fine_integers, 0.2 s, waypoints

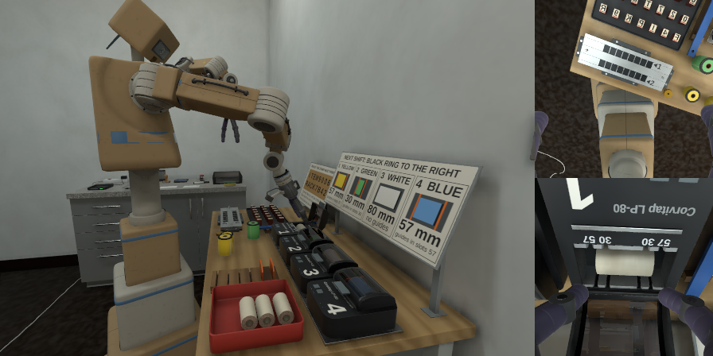R 465 -348 85, 41 -17 -90, 38 93 0, 60, tips 0 -38 146, 0 38 147. L 347 -4 363, 0 0 -100, 0 -100 0, 126, tips 0 75 146, 0 -74 147. Base. Camera -91 -974 367, 54 83 -16, 84 -55 -1
46516,-34798,8469,5163,26413,-1211,5960,0,-3846,14602,0,3774,14677,34711,-441,36301,-31397,1,19,12610,0,7455,14602,0,-7402,14656,0,0,0

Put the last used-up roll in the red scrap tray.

46276,-34687,7290,5253,26799,-1059,5941,0,-3788,14621,0,3760,14691,34723,-404,36255,-31412,-1,8,12610,0,7455,14602,0,-7402,14656,51,79,0
